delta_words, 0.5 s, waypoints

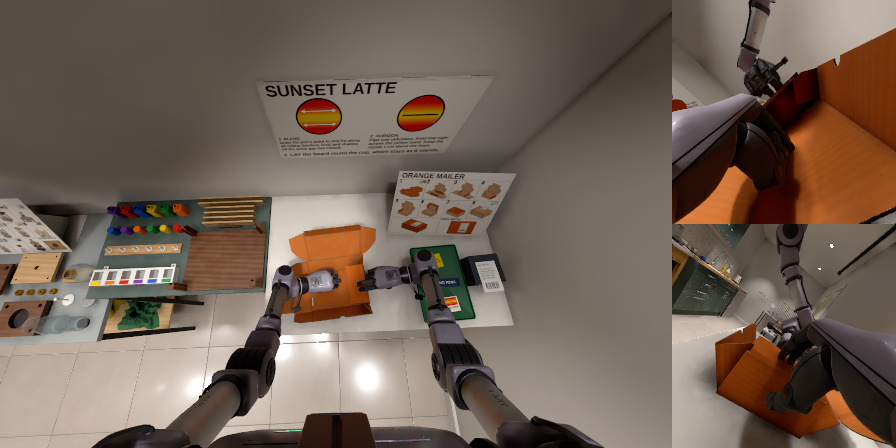R 118 903 98, -57 82 -7, -81 -57 -11, 51, tips 15 11 124, 23 77 125, 5 78 124, -11 40 66, -27 38 60. L 0 963 115, 51 84 17, -85 53 -9, 0, tips 21 -44 80, 20 -48 125, 5 -44 74, -11 -40 66, -27 -37 60. Base. Camera 976, 0 93 36, 100 0 0

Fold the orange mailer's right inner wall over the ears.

R right 4 down 11 near 2 tipright 1 close 2t500500500i500503500m500493499r500500501l500500500 L left 1 down 14 near 7 tipnear 1 tipleft 2t500500500i499517492m500500500r500500500l500500501 B500500500
